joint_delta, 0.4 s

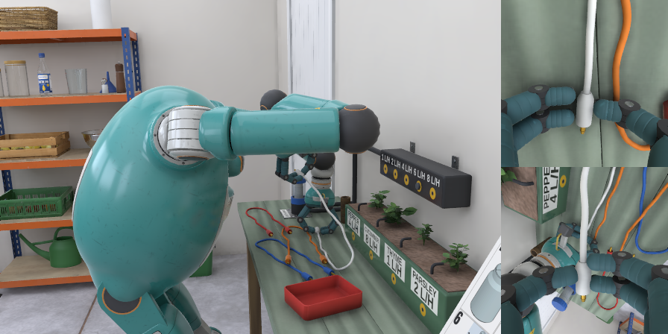R joints 104 43 -63 138 -111 88 97, 350 30 205, 35 33 -88, -86 -27 -44, 7, tips 0 -14 129, 12 10 131, -12 11 131. L joints 83 55 -75 110 -102 81 -114, 420 135 -1, -8 0 -100, -99 13 7, 16, tips 0 17 128, 12 -16 129, -12 -17 129. Torso joints 425. Base. Camera 86 -1211 497, 10 97 -20, 99 -11 -3

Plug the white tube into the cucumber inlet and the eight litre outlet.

R500500500499500500499493t500510495i500491495m500491495 L494496496494498497497494t500496502i500502502m500502502 B500500500
